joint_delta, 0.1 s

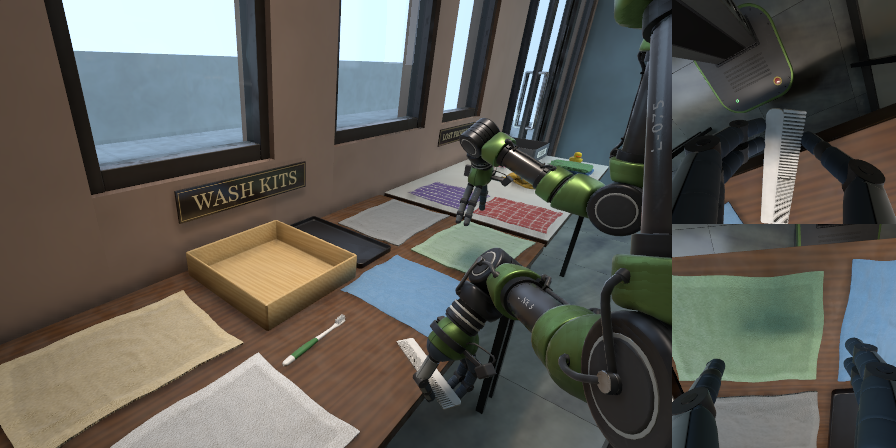R joints 13 -11 119 -39 -96 -111, 378 -359 154, 0 0 -100, 0 100 0, 126, tips 0 -75 146, 12 74 147, -12 74 147. L joints -54 -33 110 -36 -94 -64, 203 157 9, -1 -1 -100, 51 86 -1, 36, tips 0 27 145, 12 -27 146, -12 -27 147. Torso joints 738. Base. Camera 52 669 546, 58 -71 -41, -76 -64 4

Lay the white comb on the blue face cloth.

L501499514499490492485t500496499i500503500m500504499
